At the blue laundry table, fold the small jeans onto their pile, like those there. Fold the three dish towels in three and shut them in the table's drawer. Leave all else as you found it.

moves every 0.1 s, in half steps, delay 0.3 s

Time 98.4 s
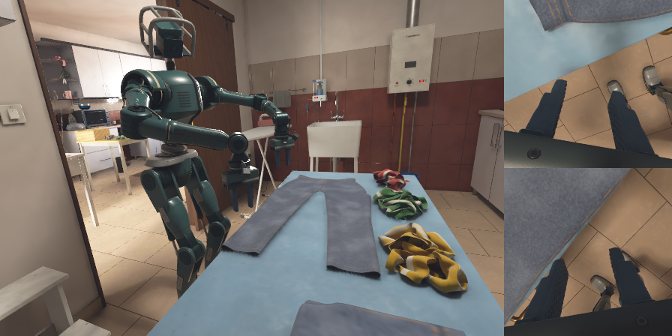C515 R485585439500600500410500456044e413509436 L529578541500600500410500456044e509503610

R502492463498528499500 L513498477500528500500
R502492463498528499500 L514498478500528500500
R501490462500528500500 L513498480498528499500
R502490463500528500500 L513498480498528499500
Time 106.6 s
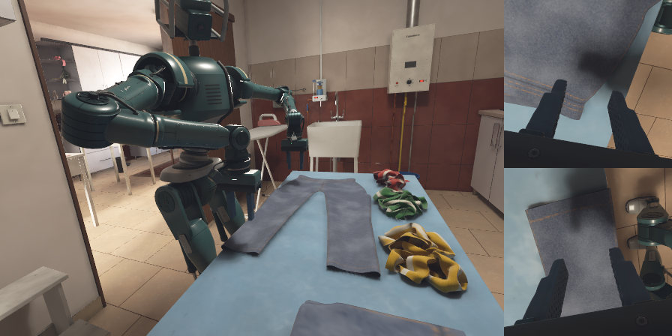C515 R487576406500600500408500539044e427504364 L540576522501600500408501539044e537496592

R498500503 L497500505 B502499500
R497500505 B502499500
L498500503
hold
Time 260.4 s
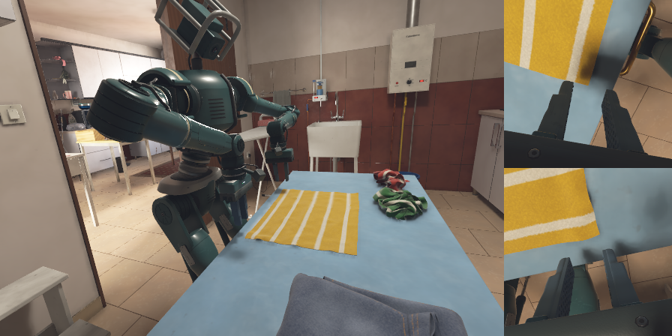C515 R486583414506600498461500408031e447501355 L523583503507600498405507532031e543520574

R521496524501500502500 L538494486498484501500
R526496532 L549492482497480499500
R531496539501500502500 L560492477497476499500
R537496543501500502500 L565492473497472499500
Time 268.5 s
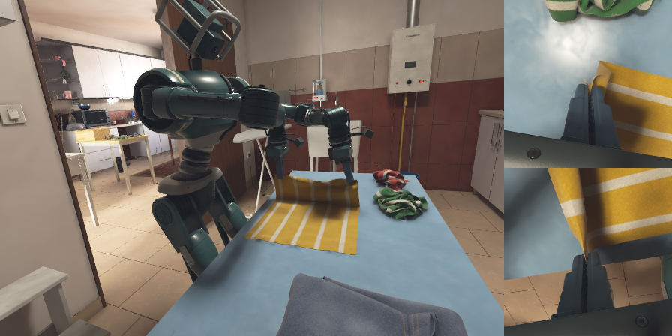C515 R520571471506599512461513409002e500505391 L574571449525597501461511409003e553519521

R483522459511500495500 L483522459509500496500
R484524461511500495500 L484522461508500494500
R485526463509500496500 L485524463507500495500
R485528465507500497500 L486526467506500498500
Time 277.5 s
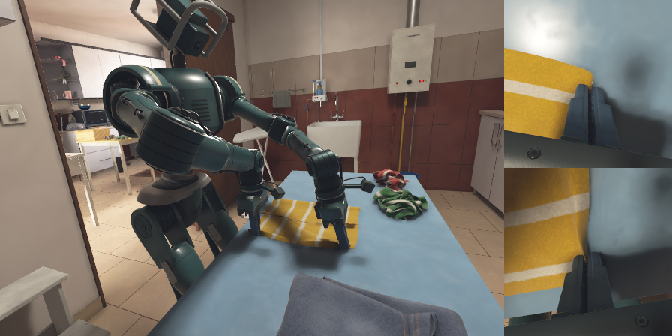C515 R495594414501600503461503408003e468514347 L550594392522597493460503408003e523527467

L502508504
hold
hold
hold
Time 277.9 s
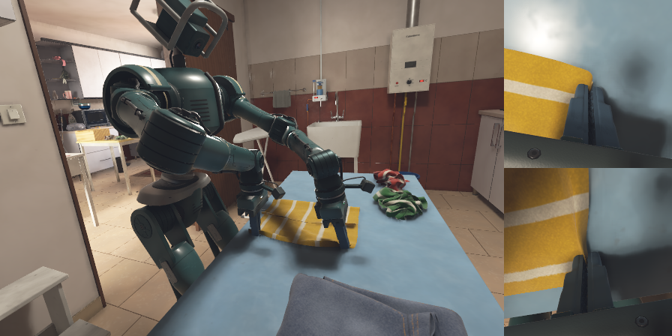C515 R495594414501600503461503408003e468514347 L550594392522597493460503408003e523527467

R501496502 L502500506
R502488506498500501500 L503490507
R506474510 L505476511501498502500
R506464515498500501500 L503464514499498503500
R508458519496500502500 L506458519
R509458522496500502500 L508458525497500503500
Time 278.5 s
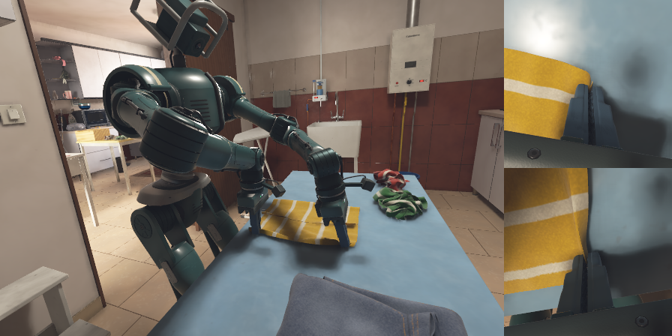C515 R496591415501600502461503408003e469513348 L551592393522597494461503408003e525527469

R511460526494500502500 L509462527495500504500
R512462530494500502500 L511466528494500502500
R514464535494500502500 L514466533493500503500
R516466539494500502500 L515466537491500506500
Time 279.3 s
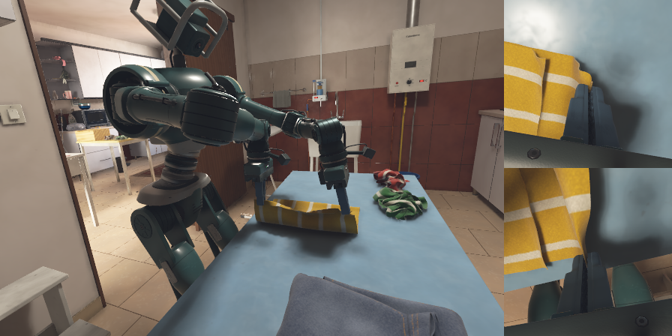C515 R501574428498600495461495408003e484505359 L556575406518597485461493408003e537525488

R518496544493500503500 L517498541490500506500
R518504544493500503500 L517506541489500505500
R518514544493500503500 L517516543487500505500
R517522543491500504500 L517520543487500505500
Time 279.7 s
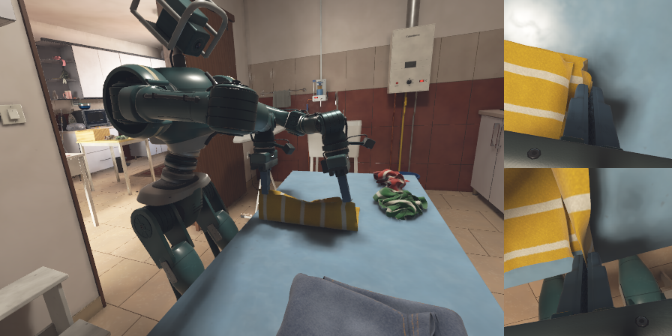C515 R506571438496599490461490409003e492504371 L560572415515597479462486409003e541525500

R517524543491498504500 L517524541488500507500
R517526543493498503500 L517526541488500507500
R517528541493500503500 L516528539489500505500
R516530539494500500500 L515528537491500504500
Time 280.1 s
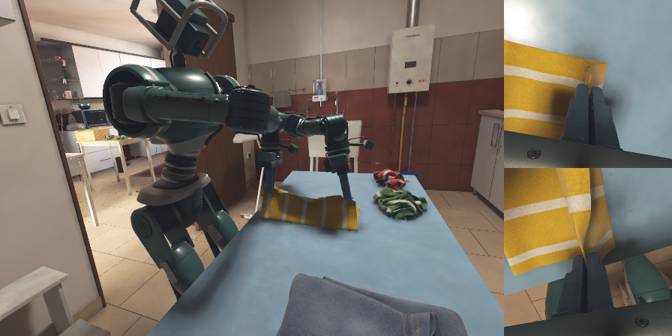C515 R510575447493598484461482409003e498507384 L564576425511595470462476411003e541529513

R515532537496500500500 L514532533491500504500
R514534533496500502500 L515534531493500503500
R511534528496500502500 L511532528493500503500
R510532524496500502500 L510530524494500502500
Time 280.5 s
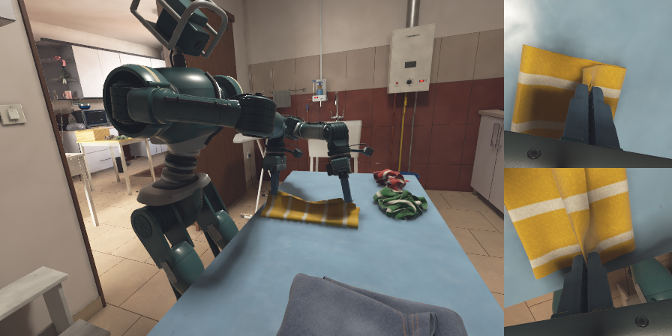C515 R513581456491597479462478410003e501511397 L568582433508592463463468413003e538533523

R508524519 L508524519496500502500
R505516513498500501500 L505518511
R504508505 L502508504498500501500
hold
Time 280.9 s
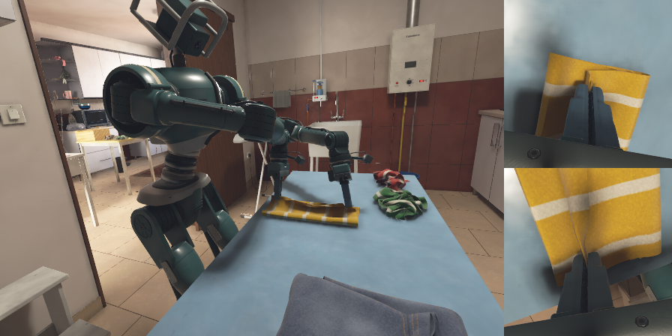C515 R516588461490597477462474411003e501514405 L570588438506591459464464414003e536535528

L500500500
Le504494500
R500500500
hold
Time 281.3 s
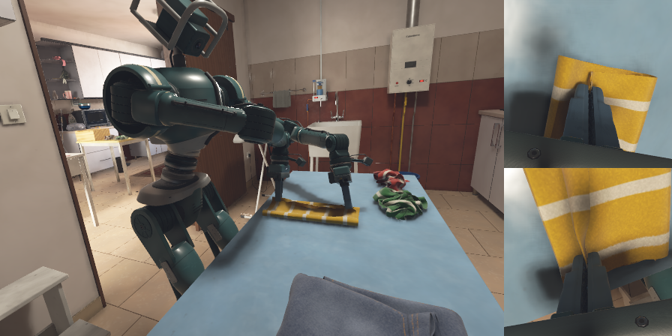C515 R516589462490597476462474411003e501515406 L570590439506591459464463414003e536536529

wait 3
R501498502502500499534 L501496502502500499534
R501494502504500498500 L501492502506500498500
R502492504507500497500 L503490503509500494500
R500494506509500496500 L502492504510500494500
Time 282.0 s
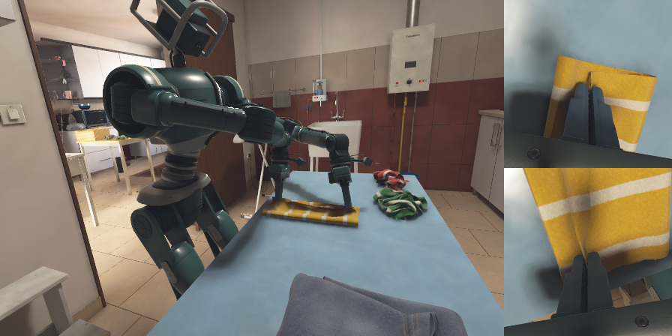C515 R516589462490597476462474411003e501515406 L570590439506591459464463414003e536535529

R504498509509500496500 L503496507515500494500
R505500513511500495500 L505500511517500493500
R506502515511500495500 L506504515517500493500
R507502517511500495500 L507504517517500493500
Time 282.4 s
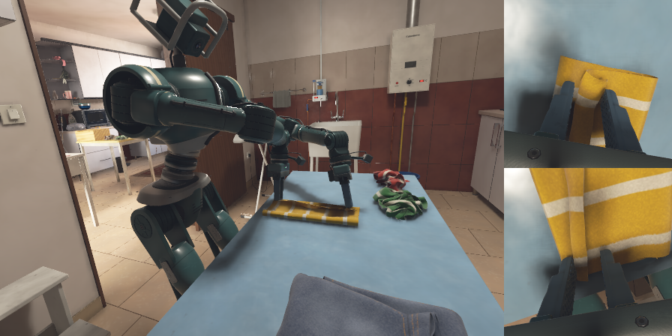C515 R516588463492598482462480410035e501515403 L571588440510593465462471412037e538533527

R507502517511500495500 L510502520517500493500
R508502519513500495500 L509500522519500492500
R510502524513500495500 L510500524519500492500
R511500528513500495500 L510500524517500493500
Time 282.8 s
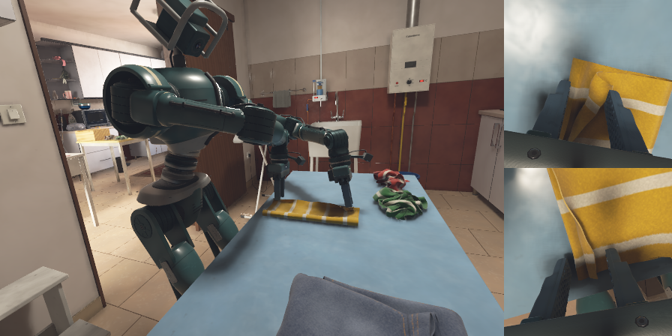C515 R518588467496599490461489409037e500515402 L572588443515596477461484409037e539531525

R510498530515500494500 L511498528517500493500
R509498529513500495500 L512498530517500493500
R509496522511500495500 L510494524513500495500
R508490519507500497500 L509490518509500496500
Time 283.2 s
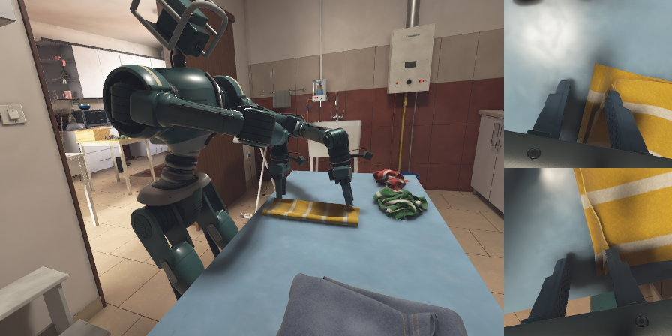C515 R520588472500600500461500408037e500517402 L574588448520597490461498408037e540530524

R505482513506500498500 L505484513506500498500
R505476511504500498500 L505478511504500498500
R503474507502500499500 L503474507
R502474506502500499500 L502472506502500499500
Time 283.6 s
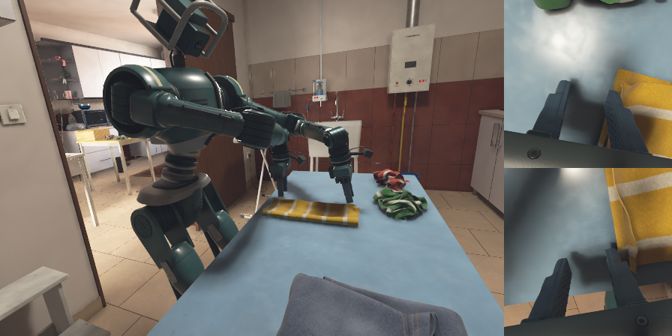C515 R522587477503600507461508408037e500517402 L576587453524597498461508408037e541528524

R501480502 L502478504
R502486499502500499500 L500484500
R502492499
L500498500
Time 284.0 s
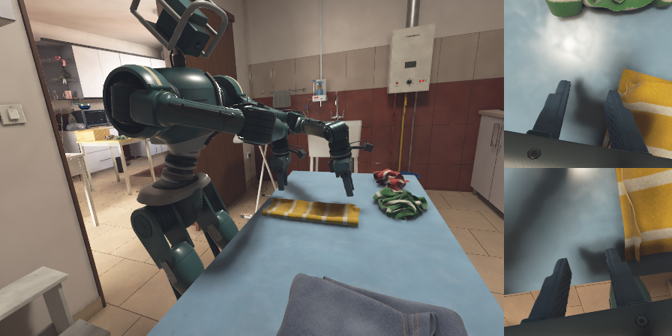C515 R523581478504600509461510408037e501514402 L577581455525597500461510408037e542526525

hold
hold
R497500499500504500510 L499500498502504499510
R497500497500510500500 L498500494503510501500
R495500493500516500500 L498500490502516504500
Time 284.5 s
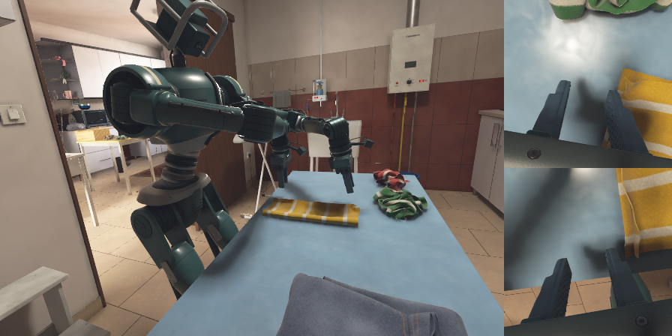C515 R523580478504599510461511408037e501514401 L577580455524597500461510408037e542525525

R495500489500520500500 L497500488502520504500e506490493
R493502488498524501500 L497500486502524504500
R492500486498528501500 L496500484502526506500
R491500484500530500500 L497502482502528506500
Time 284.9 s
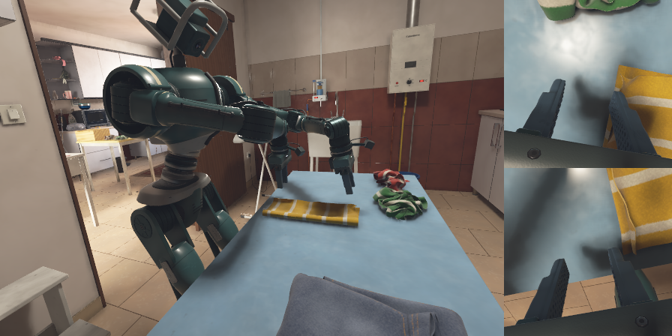C515 R522580477505599509451511413047e500514400 L576580453523597499451511413047e542524524

R491500484500530500500 L497500482502530506500
R492502486501528502500 L495500483504528505500
R490502487501528502500 L495500483504528505500
R490500487500528500500 L496502484502528506500
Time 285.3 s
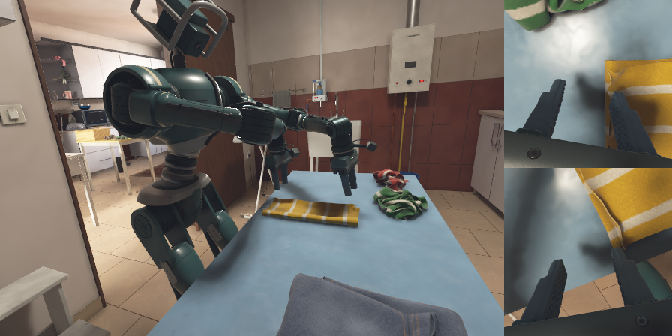C515 R520580473507599508434510426047e500515397 L576580449518598496433510426047e543523522

R492500486498528501500 L496502484502528506500
R492500486498530501500 L496500484502528506500
R492500486500530500500 L495500483504528505500
R492500486500528500500 L495500483504528505500
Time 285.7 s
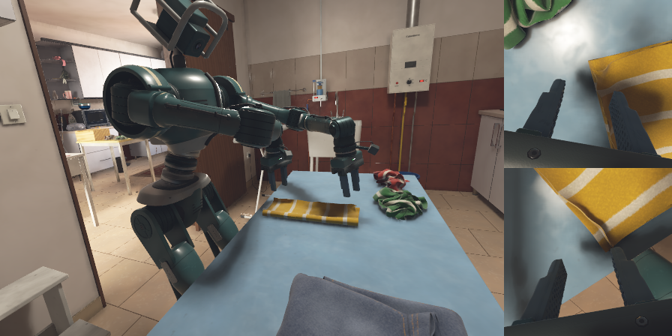C515 R518580470508600506419510442047e499515394 L575580445514599495419508442047e543523518

R491500484500528500500 L496500484502530506500
R489502485500528500500 L494500485502530506500
R490502487501528502500 L494500485502528506500
R492500486499530503500 L496500484504528505500
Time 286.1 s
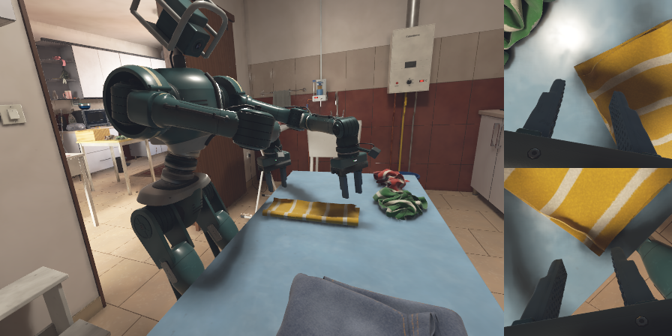C515 R516580467509600504408510461047e498516392 L573580442509600495408506462047e544522514

R492500486498530501500 L496500484504528505500
R489500485500528500500 L496500484502528506500e502488478
R489502485500528500500 L496500484502528506500
R492502486500528500500 L496500484504528505500
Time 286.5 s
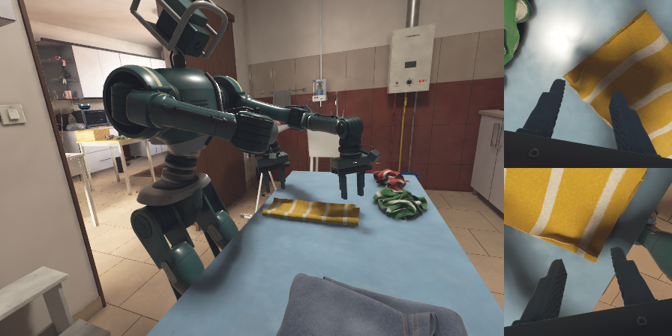C515 R514580464509600502402509483047e497518390 L572580438504600496402503483047e544521510

R492502486498528501500 L496500484504528505500
R490500487498528501500 L496500484502528506500
R490500487500528500500 L496500484502528506500
R491500484500530500500 L496500484502528506500
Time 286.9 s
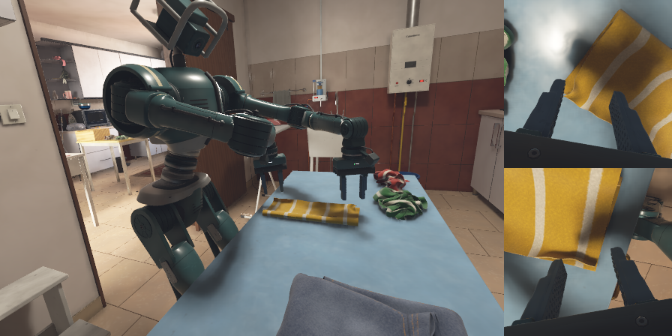C515 R512580461509600500401509504047e496519387 L571580435499600499400499505047e544519504

R491500484500530500500 L496500484502528506500
R491500489500526500500 L497500486504526505500
R494500490500522500500 L498500490503522503500
R494500491500516500500 L497500493501516502500
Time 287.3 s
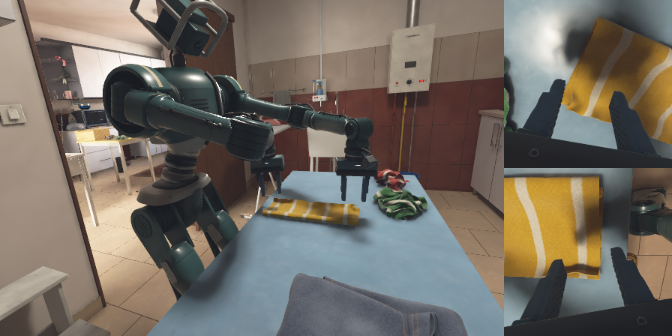C515 R510580458509600498404509526047e495520385 L570581431494600501404494526047e543519498

R495500493499510503500 L498500494501512502500
R498500496499506503500
R500500500500502500500
R500500500
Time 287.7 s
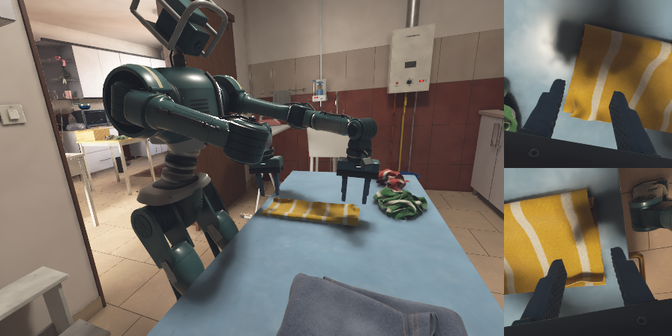C515 R509580456508600497408509538047e494521384 L570581430493600503408492539047e542518495

hold
R500502500
R500508500 L500506500
R501514502 L501514502
R501524502 L499524503
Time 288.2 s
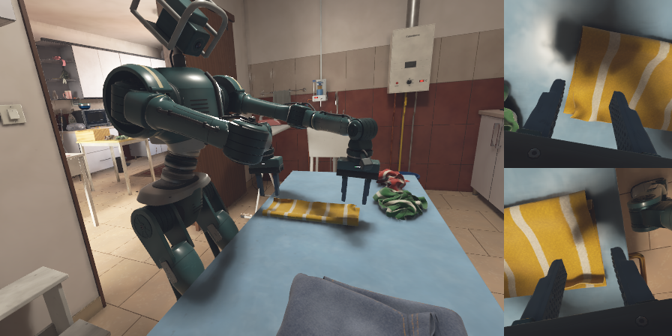C515 R509580456508600497408509539047e494521383 L570581429493600503408492539047e542518494

R500532500501500502500 L499532503499500498500
R500534500 L501534502
R502532499 L501532502
R500526500 L498526501
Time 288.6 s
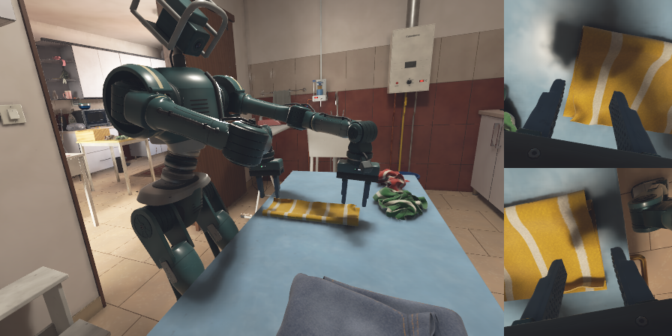C515 R509585456508600497408508539047e493524384 L569584430493600503408492539047e541520494

R500520500501500502500 L498518501
R501510502 L500508500
hold
hold
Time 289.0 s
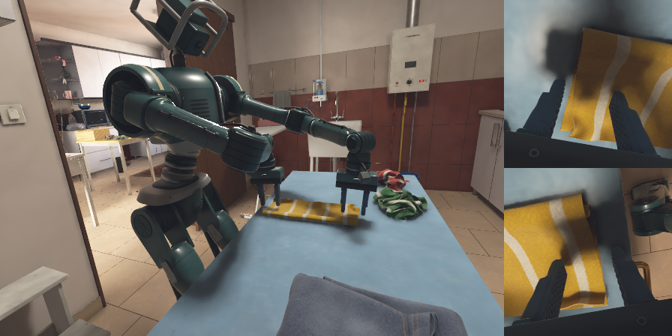C515 R509591456507600497408508539047e492526384 L569591430493600503408492539047e540523494

L500500500
hold
R500502500 L500504500
R500504500 L500506500
R500506500 L500506500
L500506500
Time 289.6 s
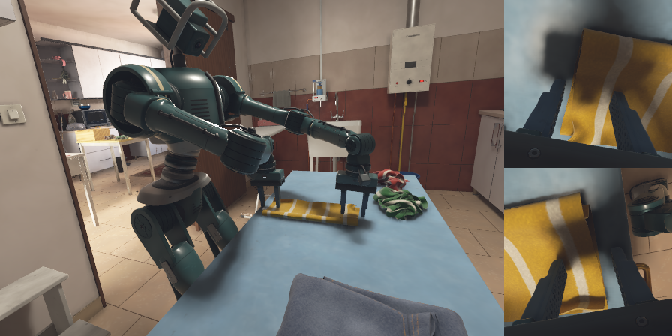C515 R509592456506600497408507539047e492527385 L569592430493600503408493539047e540523494

R499504498 L498506501
R499506498 L498506501
R500506500 L500506500
R502504499 L500506500
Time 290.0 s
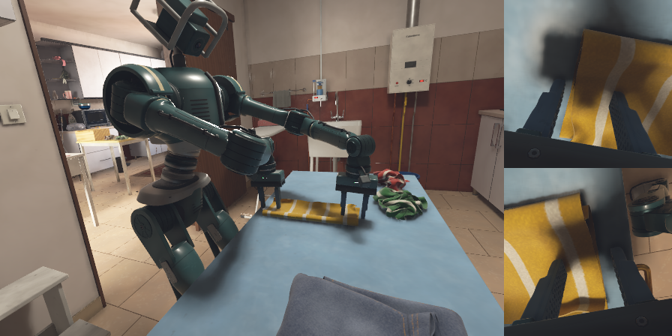C515 R509593456506600497408507539047e492527385 L569593430493600503408493539047e540524494

R500504500 L500504500
R500506500 L500506500
hold
L500506500500500500500
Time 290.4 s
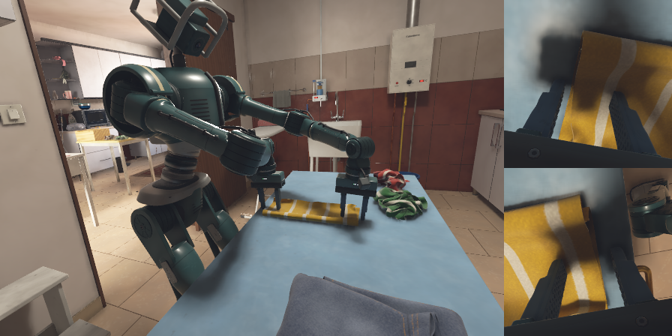C515 R509593456506600497408507539047e492527385 L569594430493600503408493539047e539524493

hold
hold
R504504498499500498460 L496506502501500502460
R511504495499500498460 L489506505501500502460
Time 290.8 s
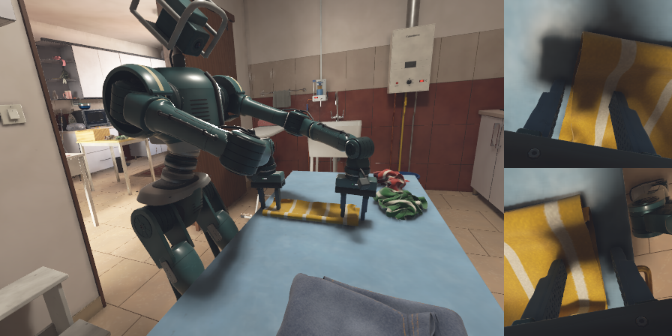C515 R509593456506600497408507539046e492527385 L569594430494600503408493539046e539524494

R517504493499500498460 L483504507501500502460
R519504492499500498462 L481504508501500502490
R515504494 L488506507500500500490
R511504495 L491506506500500500490
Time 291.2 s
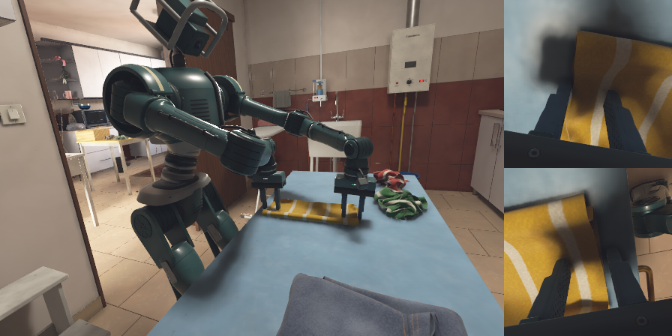C515 R511594455506600497408507539029e492527384 L567594431494600503408493539025e540525495

R506504498 L493504505501500502490
L499506503500500500493
L501506502500500500494
L501506502500500500494
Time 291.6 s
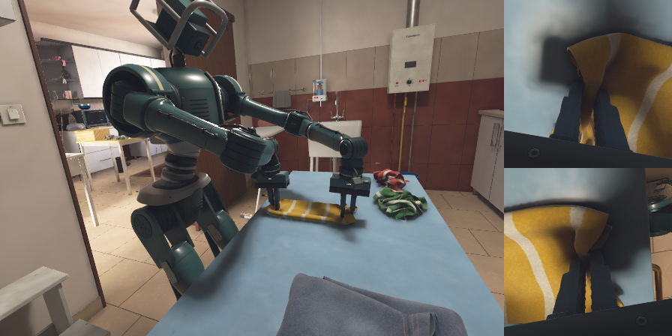C515 R513593454507600497408508539007e492526384 L565594432493600502408493539013e540525497

L501508502502500499494
hold
hold
hold
R500494500 L499496503502500504500
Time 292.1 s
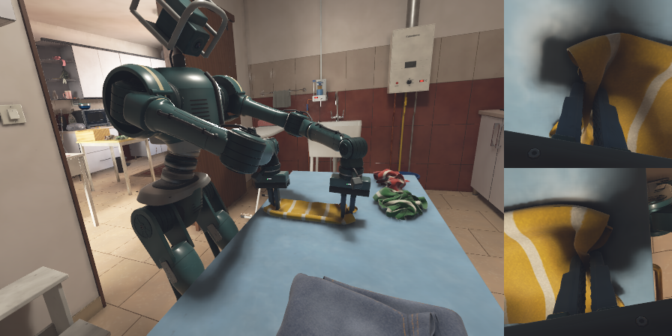C515 R513593454507600497408508539007e492526384 L565594432494600503408493539012e540525497

R501482502498500496500 L499482503502500506500
R502468504498502494500 L501464502503498507500
R500456504499500492500 L500452506504498509500
R496454502498492490500 L501452513504492509500
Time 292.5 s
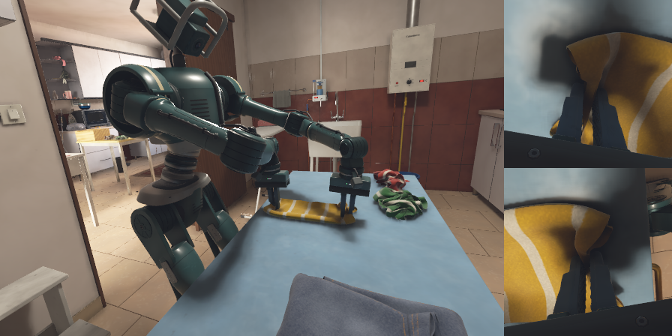C515 R513592454508600496408509539007e493526384 L565593432492600504408491539011e540525497

R497458499496482491500 L501456519502482510500
R497462497497476493500 L503460529501476508500
R493464494500474494500 L505464539501474508500
R492466490500474494500 L504468548501472508500
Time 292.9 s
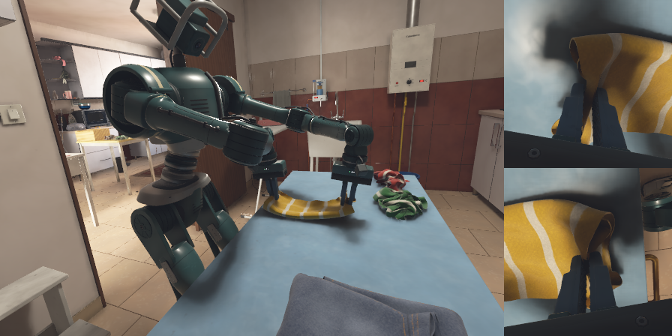C515 R513582455515599495407516533006e494520384 L565582435485599505407484532011e542521499

R494470490499472492500 L504472552501472508500
R494478490499472492500 L502478553501474508500
R494484490499472492500 L502484553501474508500
R495490489500472494500 L501492549501472508500
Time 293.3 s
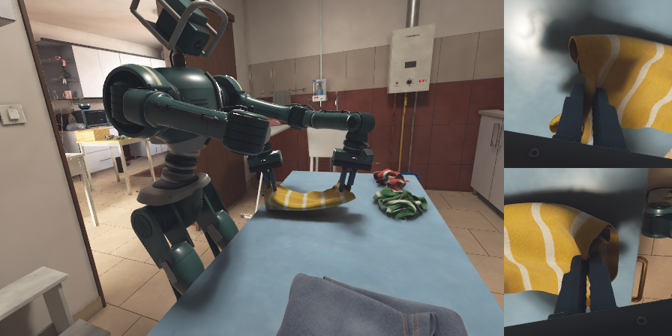C515 R511575453521598498403521514006e495515380 L567575445479598502403479513011e544520509

R498496490500472494500 L499496546501472508500e498500548
R500500489500472496500 L494500543499472507500e497500551
R499500487502472495500 L491500542498472505500
R501500487502472495500 L490500543498472505500
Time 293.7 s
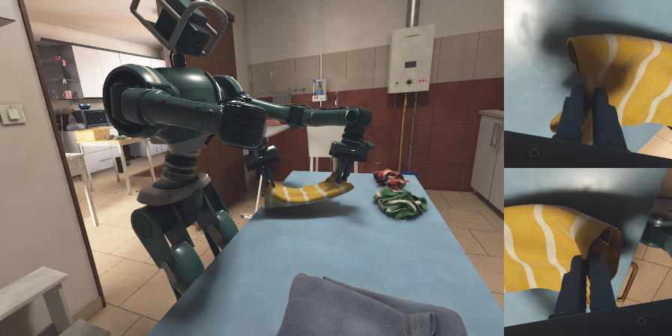C515 R510572451526596503404527493006e493511375 L567572456473596498404473492011e544520521

R502500488502472495500 L490500543499474507500
R504500490502474495500 L487502542499474507500
R504500490502472495500 L484502541496472506500
R506500489502472495500 L482502542498472505500
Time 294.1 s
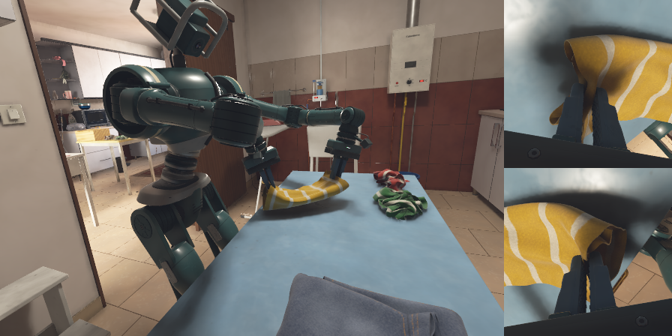C515 R510572448529595510409530473006e490509369 L565572465470595491409469473011e542521533

R507500491501472493500 L482500540499472507500
R508500493501472493500 L480500536499474507500
R509502494502472495500 L479502534496472506500
R507502497505472496500 L478502535496472506500
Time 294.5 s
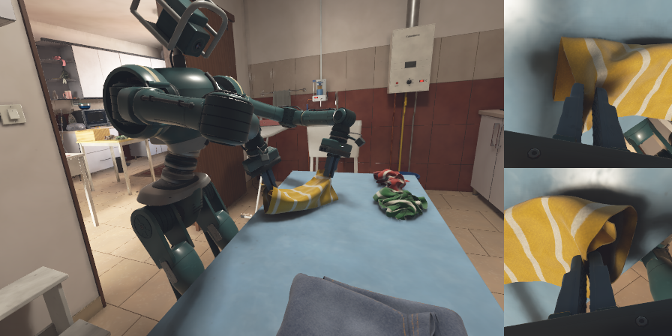C515 R511572446530594517418535455005e487507363 L561572474469594483418465455011e537522545

R509500496505474496500 L475500534495472504500
R509498496505474496500 L474500532497472503500
R510500498506472498500 L472500533497472503500
R512500497504472498500 L470500532495472504500
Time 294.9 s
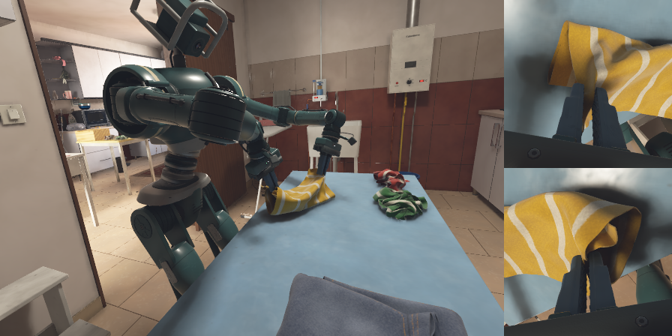C515 R513572445529592526430539440005e483506359 L556572482470592474431460440011e531520557

R511500495503472497500 L468502533495472504500
R511500495505472496500 L467502531495474504500
R511500495505472496500e493488492 L466500529495474504500
R512500497503474497500e498484496 L468500526495474504500
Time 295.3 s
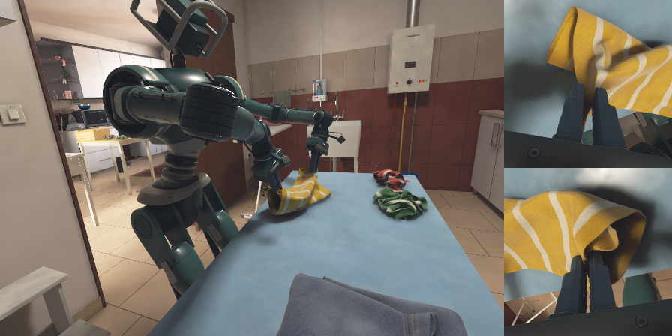C515 R516572444525591534445542428005e481504356 L550572489475590465446457427011e522516569

R508500499503478497500 L470500523497478503500
R506500498501484497500 L479500517498484501500
R506498498502488499500 L485500511498490501500
R504500498 L491500506
